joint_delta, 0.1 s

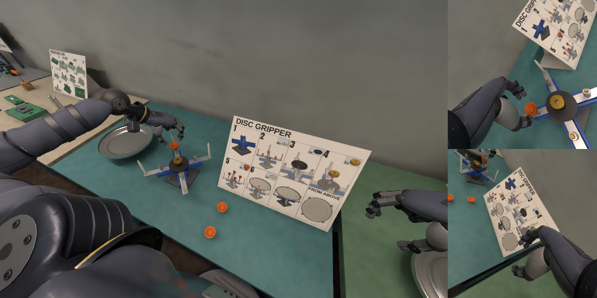R joints 48 67 -25 139 86 -83 18, 380 -199 246, 0 0 -100, 70 71 0, 46, tips 15 16 124, 24 77 126, 6 77 125, -10 40 66, -22 39 59. L joints 114 106 -111 116 97 -56 -22, 412 443 172, 7 1 -100, -87 50 -6, 44, tips 15 -17 125, 24 -76 126, 6 -76 126, -10 -40 66, -21 -39 59. Torso joints 723. Base. Head 30 46. Camera 120 40 586, 60 35 -72, 50 -87 0

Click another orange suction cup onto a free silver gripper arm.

R500500500500500500500499t500500500i500500500m500500500r500500500l500500500 L509494544499516453514501t500500500i500500500m500500500r500500500l500501500 B500500500 E499500
